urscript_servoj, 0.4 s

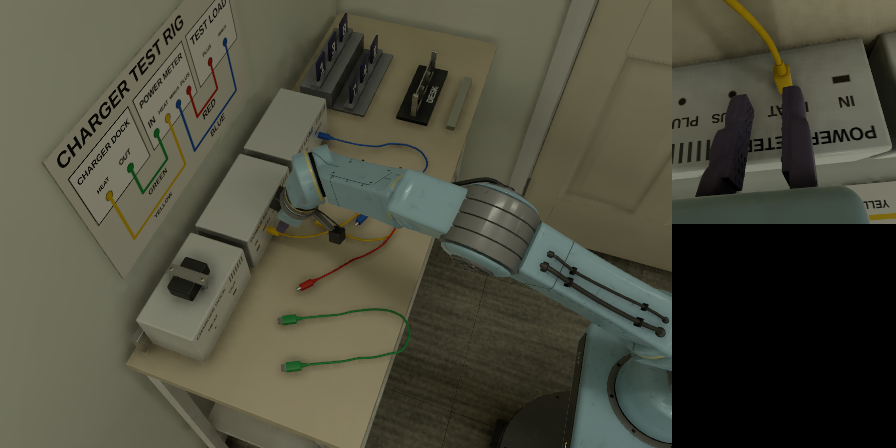R joints -9 55 -31 71 34 47 -53, 770 -67 73, 42 3 -91, -7 100 0, 22. Torso joints 459. Camera 427 465 967, 23 -52 -82, -93 -36 -3
servoj([-0.1554, 0.9592, -0.5344, 1.2474, 0.5971, 0.8228, -0.9193])
rq_move(178)
set_torso([0.459])

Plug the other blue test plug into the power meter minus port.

servoj([0.0219, 0.8622, -0.3408, 1.3575, 0.5566, 0.8455, -1.3350])
